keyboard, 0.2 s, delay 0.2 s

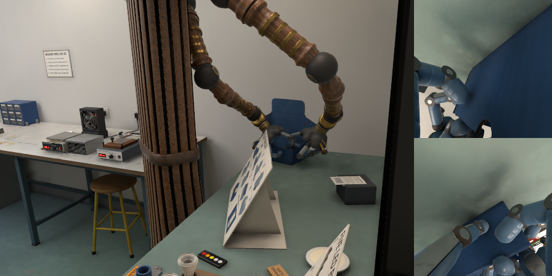R 428 591 1680, -42 82 39, -71 -56 42, 16, tips 0 -1 179, 34 0 132, -1 35 130, -117 1 176. L 381 589 1691, 57 70 -43, -33 68 66, 16, tips 0 1 179, 35 -1 133, 0 -34 132, -34 0 132. Base. Camera 629, -1 27 96, 100 5 0

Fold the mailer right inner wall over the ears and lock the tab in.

R> a1 r1 w2 x1 L> d5 s3 x2
